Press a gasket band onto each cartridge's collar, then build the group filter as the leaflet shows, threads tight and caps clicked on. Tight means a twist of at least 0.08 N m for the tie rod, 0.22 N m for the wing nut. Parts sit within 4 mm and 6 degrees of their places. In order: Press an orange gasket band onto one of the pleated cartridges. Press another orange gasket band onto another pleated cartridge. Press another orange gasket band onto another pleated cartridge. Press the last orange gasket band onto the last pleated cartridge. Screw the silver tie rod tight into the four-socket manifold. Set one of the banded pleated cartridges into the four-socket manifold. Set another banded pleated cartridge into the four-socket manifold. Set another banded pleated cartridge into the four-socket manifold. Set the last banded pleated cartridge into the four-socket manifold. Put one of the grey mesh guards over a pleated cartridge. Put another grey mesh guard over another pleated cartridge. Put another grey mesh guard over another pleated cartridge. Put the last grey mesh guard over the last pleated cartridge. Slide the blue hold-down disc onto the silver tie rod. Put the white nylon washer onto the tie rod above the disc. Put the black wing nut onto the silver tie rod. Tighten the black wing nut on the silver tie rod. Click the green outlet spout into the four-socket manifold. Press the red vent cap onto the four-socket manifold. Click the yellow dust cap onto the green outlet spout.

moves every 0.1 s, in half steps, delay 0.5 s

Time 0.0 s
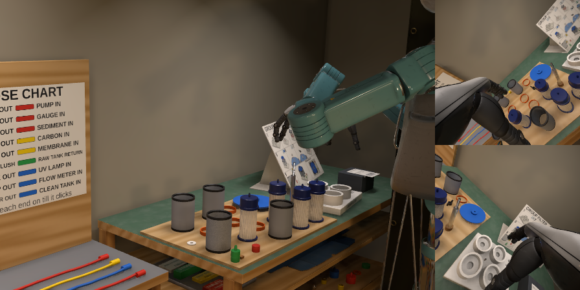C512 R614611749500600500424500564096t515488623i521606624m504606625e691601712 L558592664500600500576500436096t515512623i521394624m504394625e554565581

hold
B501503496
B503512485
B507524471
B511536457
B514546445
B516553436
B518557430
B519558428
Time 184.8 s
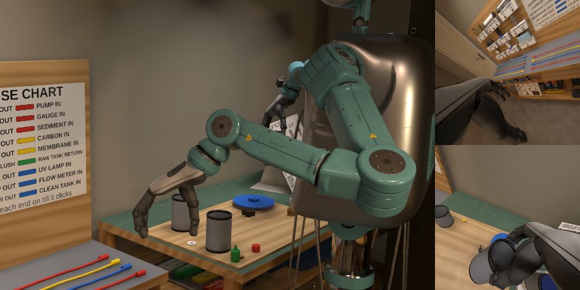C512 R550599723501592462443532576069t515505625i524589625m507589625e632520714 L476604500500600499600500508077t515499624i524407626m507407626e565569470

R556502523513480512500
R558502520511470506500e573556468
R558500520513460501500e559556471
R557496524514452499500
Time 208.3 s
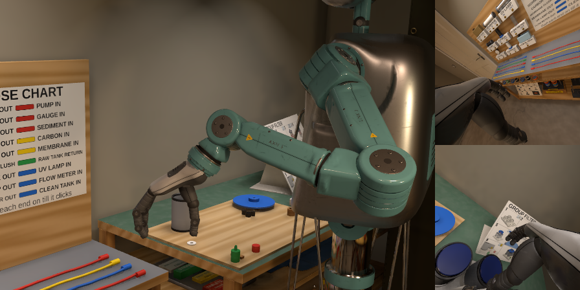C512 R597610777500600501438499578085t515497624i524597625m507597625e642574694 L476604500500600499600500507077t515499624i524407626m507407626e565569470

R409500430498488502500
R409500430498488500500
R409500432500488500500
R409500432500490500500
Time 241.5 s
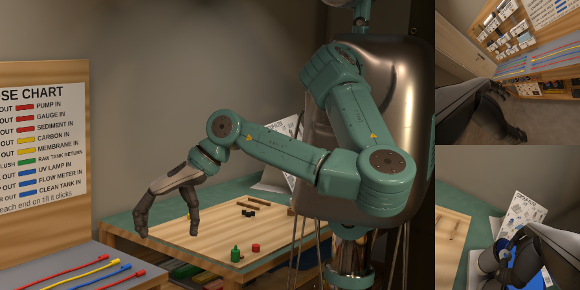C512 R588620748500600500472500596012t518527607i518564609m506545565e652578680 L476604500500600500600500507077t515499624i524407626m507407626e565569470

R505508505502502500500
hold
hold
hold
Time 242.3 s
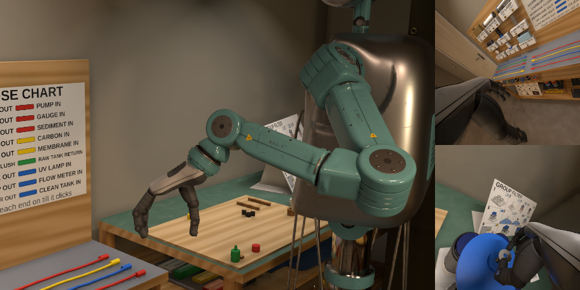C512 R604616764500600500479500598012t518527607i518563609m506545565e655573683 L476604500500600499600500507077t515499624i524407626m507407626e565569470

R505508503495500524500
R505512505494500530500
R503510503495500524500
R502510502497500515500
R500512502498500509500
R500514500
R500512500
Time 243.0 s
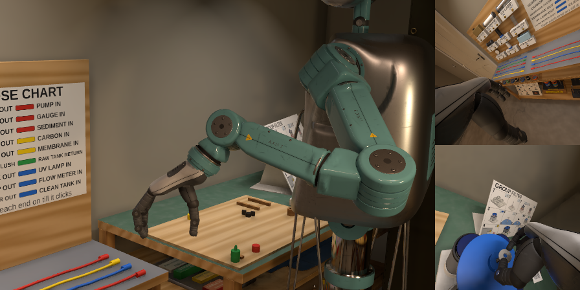C512 R604617764493600498479500598012t518527607i518563609m506545565e655574681 L476604500500600499600500507077t515499624i524407626m507407626e565569470

R500512500
R500512500
R500512500
R500512500
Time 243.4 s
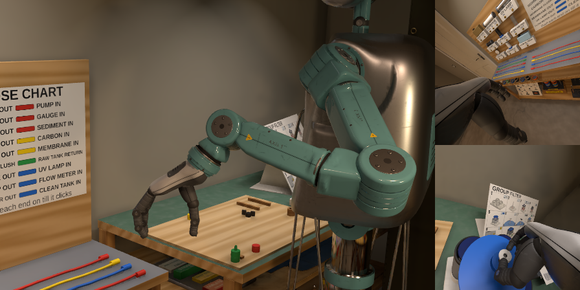C512 R604619764480598496479500598012t518527607i518563609m506545565e655576679 L476604500500600499600500507077t515499624i524407626m507407626e565569470

R500512500
R500512500
hold
hold
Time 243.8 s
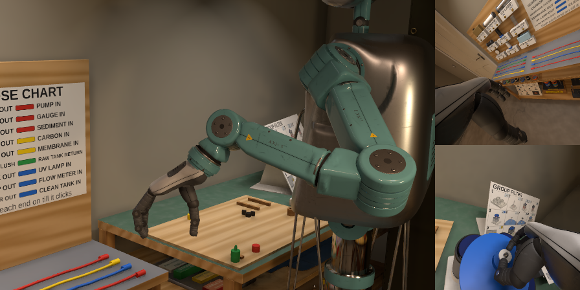C512 R604622764480598496479500598012t518527607i518563609m506545565e655577679 L476604500500600499600500507077t515499624i524407626m507407626e565569470

hold
Rt499501499i500498499
Rt500501500i500499500
Rt500499500i500501500
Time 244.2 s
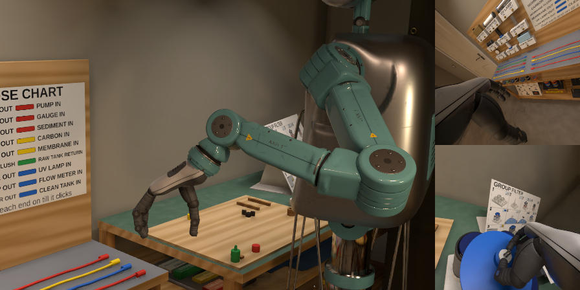C512 R604624764480598496479500598012t518527607i518563608m506545565e654578679 L476604500500600499600500507077t515499624i524407626m507407626e565569470

Rt500498500i500502500
Rt500497500i500503500
Rt499494500i499508500m500499503
Ri499508499m500499505
Rt499498499m500500506
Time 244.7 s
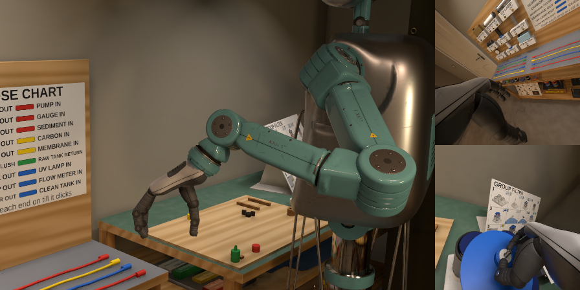C512 R604625764480598496479500598012t518527607i518563609m506545565e654578679 L476604500500600499600500507077t515499624i524407626m507407626e565569470

Rt499500499m500500506
hold
R500492500
R500476500m500500501
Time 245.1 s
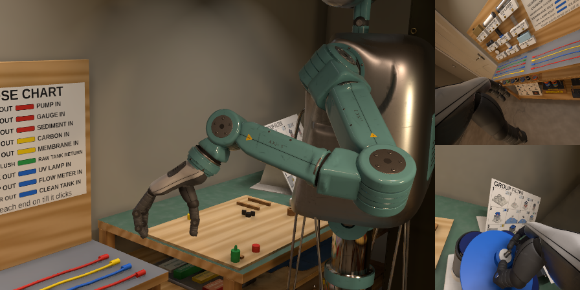C512 R604625764480598496479500598019t518522607i517569609m506544567e654578679 L476604500500600499600500507077t515499624i524407626m507407626e565569470

R500454500m500500501
R500438500
R500438500
R500450500
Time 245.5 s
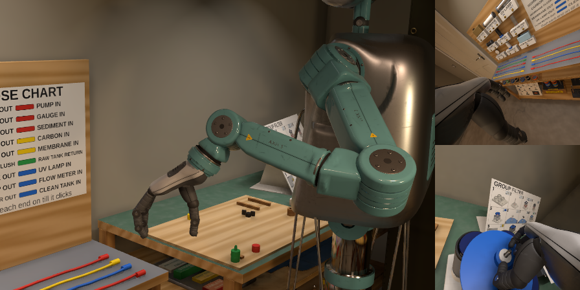C512 R604625764480598496479500598022t517521606i517573608m506544573e654578679 L476604500500600499600500507077t515499624i524407626m507407626e565569470

R500468500
hold
hold
hold
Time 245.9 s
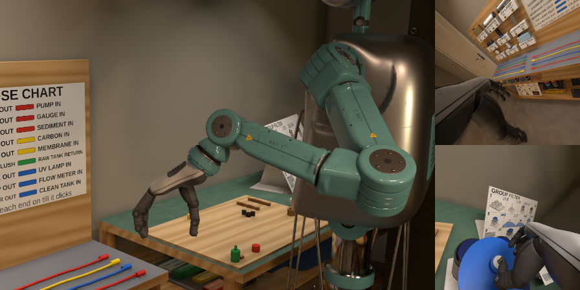C512 R604614764480598496479500598022t517521606i517573608m506544574e655575680 L476604500500600499600500507077t515499624i524407626m507407626e565569470

hold
hold
Rt500498504i499504506m500500504
Rt501490513i501514515m499505523
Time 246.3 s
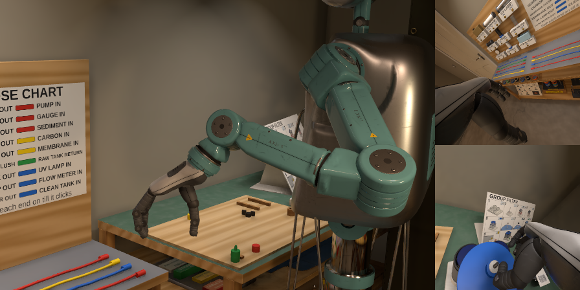C512 R604609764480598496479500598022t517521606i517573608m506544574e656573681 L476604500500600499600500507077t515499624i524407626m507407626e565569470

Rt502478517i501525516m498528544
Rt500472513i507526510m499552544
Rt499478504i506517502m499555526
Rt497489499i505507499m503538507
Rt498495499m502518500
Ri501501500
hold
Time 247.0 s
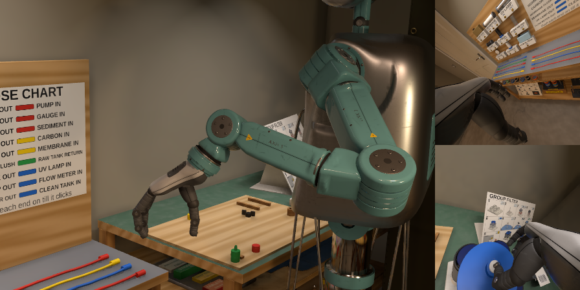C512 R604609764480598496479500598033t517515615i516583619m506544589e656573681 L476604500500600499600500507077t515499624i524407626m507407626e565569470

hold
hold
R479508488500504500500t500504501i500496501m500495500e500502500
R457516473500508498500t500509501i500490501m500490500
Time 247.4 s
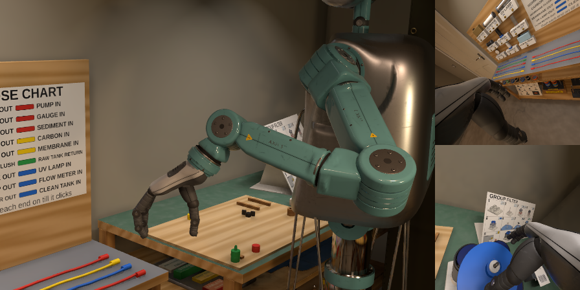C512 R604609764480598496479500598096t516489623i523605624m506604625e656573681 L476604500500600499600500507077t515499624i524407626m507407626e565569470

R433526457501514494500t500512501i500488501m500488500
R417532447499516494500t500513500i500488500m500488500
R408536442499518494500t500512500i500489500m500488500
R408536442499518494500t500512500i500489500m500488500
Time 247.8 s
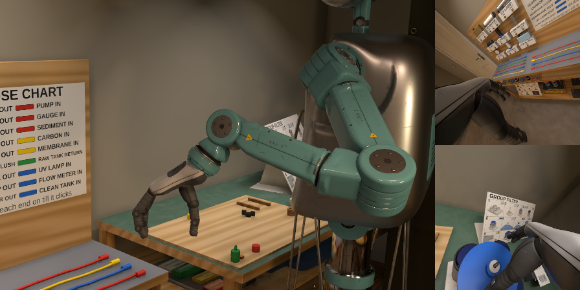C512 R604609764480598496479500598096t515488623i524606624m506607625e656573681 L476604500500600499600500507077t515499624i524407626m507407626e565569470

R410536442501518494500t500514500i500489500m500488500
R410538442499518494500t500512500i500489500m500488500
R410538442499518494500t500510500i500489500m500489500
R410536442499518494500t500501500i500499500m500499500
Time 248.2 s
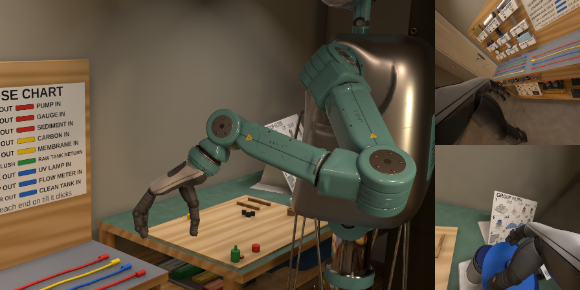C512 R592614756483598497487501599078t516500624i523593626m506594625e653577681 L476604500500600499600500508077t515499624i524407626m507407626e565569470

R410538442499518494500t500505499i500497499m500498499
R408538442499518494500t500502500i500498500m500497500
R408538442499518494500t500501500i500497500m500498500
R410538442499518494500t500504500i500496500m500497500
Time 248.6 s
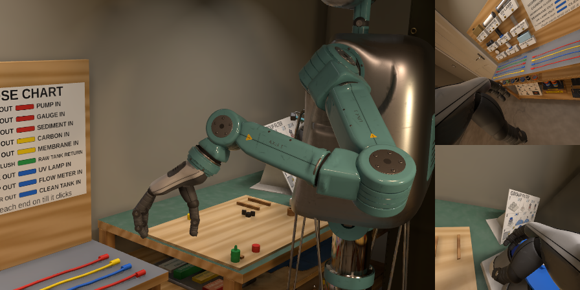C512 R573622744487599499501501600048t515516624i523579626m506579625e642585683 L476604500500600499600500508077t515499624i524407626m507407626e565569470

R412544444499518494500t500501500i500499500m501500500
R419554448501518494500t500504500i500498500m500498500e403514470
R433574457501516494500t500499500i500501500m500499500
R450588470499516494500
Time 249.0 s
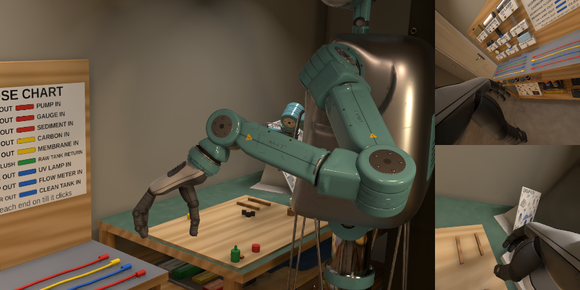C512 R556629734491600500513502599039t515521624i523574625m506575625e623594682 L476604500500600499600500508077t515499624i524407626m507407626e565569470

R473584481499514496500
R490566492499512496500
R497538497
hold
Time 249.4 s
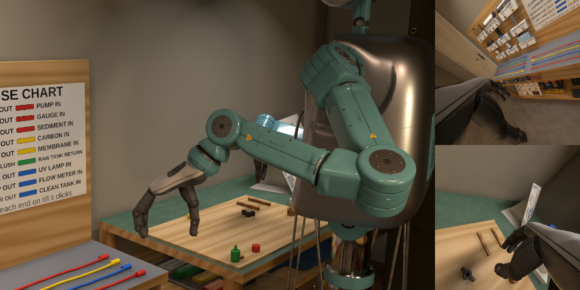C512 R536639721496600500528501596033t516523624i523571625m507572625e601600676 L476604500500600499600500507077t515499624i524407626m507407626e565569470

hold
hold
hold
R502522502
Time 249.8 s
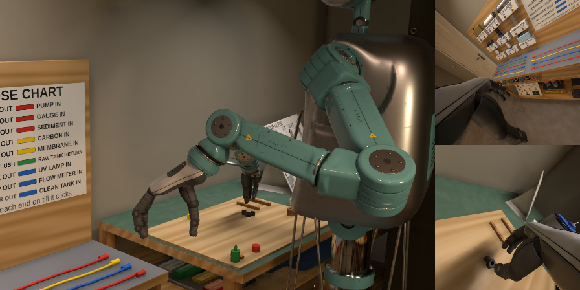C512 R529654716500600500537500593034t515522624i523571625m506571625e589600671 L476604500500600499600500507077t515499624i524407626m507407626e565569470

R502542502
R502550500
R500544500
R500526500
R500510500
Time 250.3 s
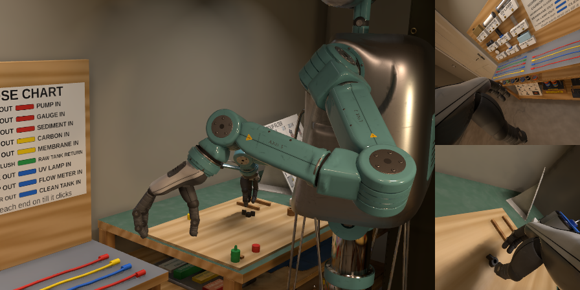C512 R529657716500600500538500592034t515522624i523572625m506571625e589600670 L476604500500600499600500507077t515499624i524407626m507407626e565569470

hold
Rt500502500i500497500m500498500
Rt500508500i500492500m500492500
Rt500511500i500488500m500489500
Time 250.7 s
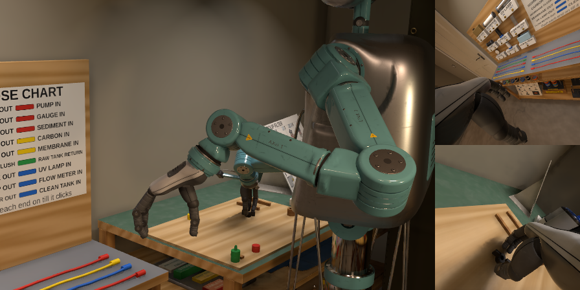C512 R529666716500600500538500592034t515522624i523572625m506571625e587600669 L476604500500600499600500507077t515499624i524407626m507407626e565569470

Rt500511500i500488500m500488500
Rt500501500i500499500m500499500
Rt500505498i500498499m500498499
Rt501511496i499497498m500497497
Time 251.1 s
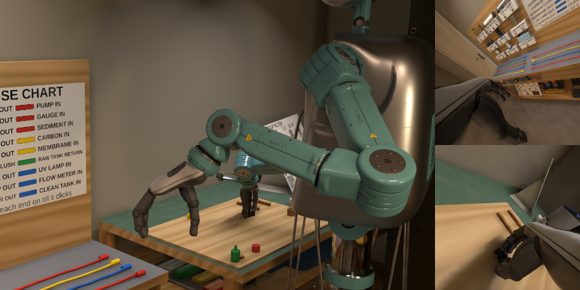C512 R529668716500600500538500592034t515522624i523571625m506571625e586600669 L476604500500600499600500507077t515499624i524407626m507407626e565569470

Rt501512496i499494498m500495497
Ri499494498m499494498
Rt500505499i500496499m499496499
hold
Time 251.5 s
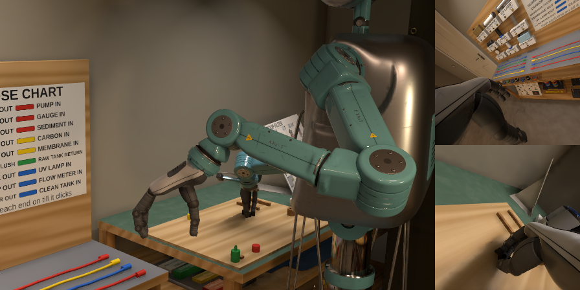C512 R529667716500600500538500592014t515531625i524560626m507561626e586600669 L476604500500600499600500507077t515499624i524407626m507407626e565569470

Rt500506499
Rt500507498
hold
R500486500500496500500
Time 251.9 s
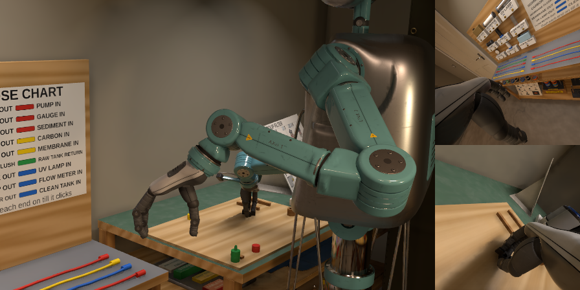C512 R529668716500600500538500592012t516534623i523560625m507561624e586600669 L476604500500600499600500507077t515499624i524407626m507407626e565569470

R502462500500490500500
R512438508500476500500e555502525
R527418519500456500500t501508498i499496499m500495498
R548418532500442500500t501509498
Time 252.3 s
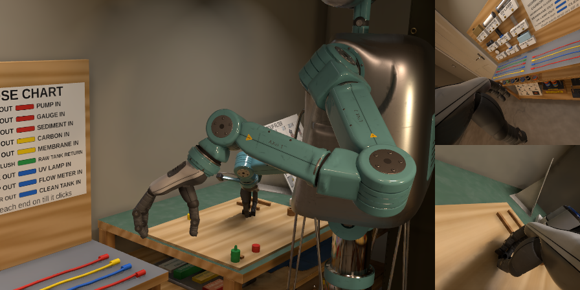C512 R529668716500600500538500592012t515533624i524560625m506561625e586600669 L476604500500600499600500507077t515499624i524407626m507407626e565569470

R569430542500438500500t501511497i499495498m500494498
R581442550498436500500
R583446553498436500500t501512497m500493498
R584448555500436500500i499495499e632400569
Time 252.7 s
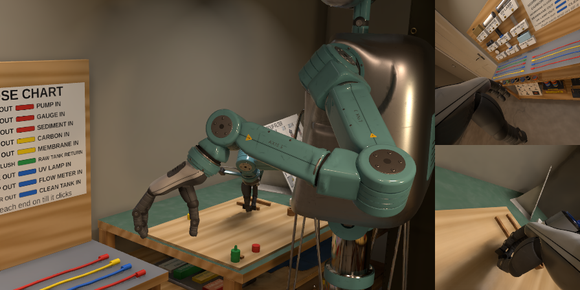C512 R530660717500600500530500595012t515533624i524560625m506561625e592601671 L476604500500600499600500507077t515499624i524407626m507407626e565569470

R586450555500438500500
R585450553498438500500
R583450551498436500500e586378530
R577452551500440500500e565406508
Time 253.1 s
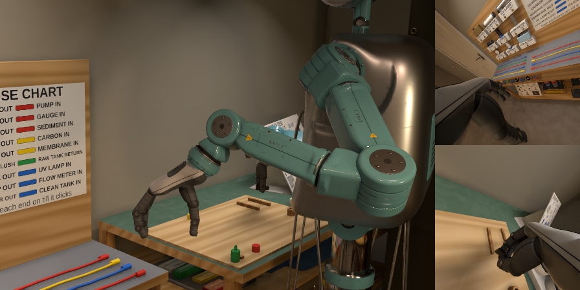C512 R543645725500600500488500599012t515533624i524559625m506561625e618595683 L476604500500600500600500507077t515499624i524407626m507407626e565569470

R574456547500446500500e548418504
R569460546500450500500e530426508
R565462545500452498500e520464498
R562462542500454498500e512506487
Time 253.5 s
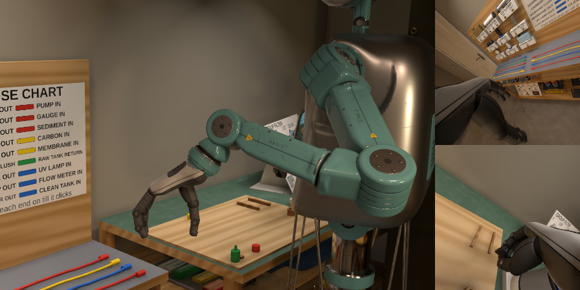C512 R561635736500600500445500584012t515533624i524559625m506561625e643571696 L476604500500600500600500507077t515499624i524407626m507407626e565569470

R564462539500452500500e501534485
R571458544500446500500e485534499
R576456549500440500500e472512521
R574458547500442500500
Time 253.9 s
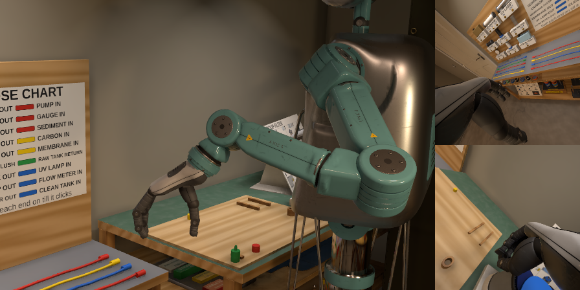C512 R576626746500600500416500555012t515533624i524559625m506561625e654553697 L476604500500600500600500507077t515499624i524407626m507407626e565569470

R564466539500450498500
R542486526500462498500
R521504514500476498500
R509508504
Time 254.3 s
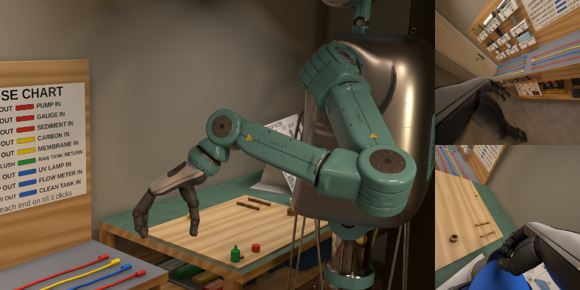C512 R588618754500600500404500528012t515533624i524559625m506561625e655557695 L476604500500600500600500507077t515499624i524407626m507407626e565569470

R504504501499496496500t501509497i499496498m500494497
Rt501507498i499497499m500495498
R500500500
hold
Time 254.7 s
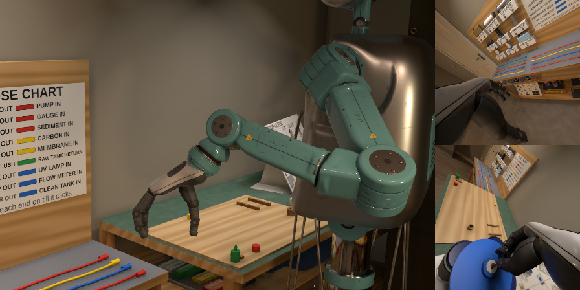C512 R603610763499600500401499488012t515533624i524559625m506561625e647553703 L476604500500600499600500507077t515499624i524407626m507407626e565569470

hold
hold
R500502500
R500506498502500502500
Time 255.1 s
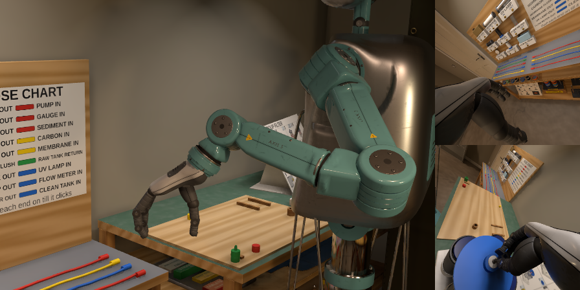C512 R604611764500600500402500482012t515533624i524559625m507560625e645552705 L476604500500600499600500507077t515499624i524407626m507407626e565569470

R502510498507500503500
R501512496507500505500
R502512498505502503500
R500510498504500501500
R500512500
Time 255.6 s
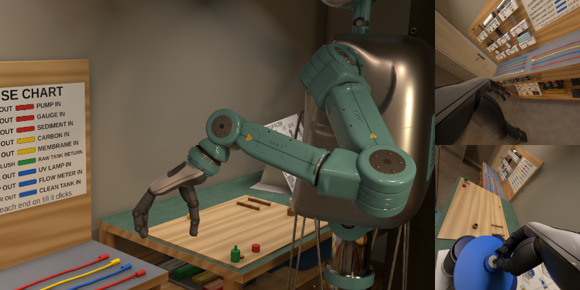C512 R604612764500600500402500482012t516533624i523560625m507560625e645553705 L476604500500600499600500507077t515499624i524407626m507407626e565569470

R500512500
R500512500
R500512500
R500512500
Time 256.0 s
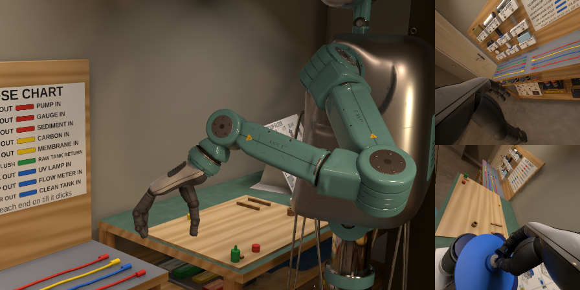C512 R604614763498600504401499483012t516533624i523560625m507560625e647555702 L476604500500600499600500507077t515499624i524407626m507407626e565569470

R500510500
R500506500
hold
hold
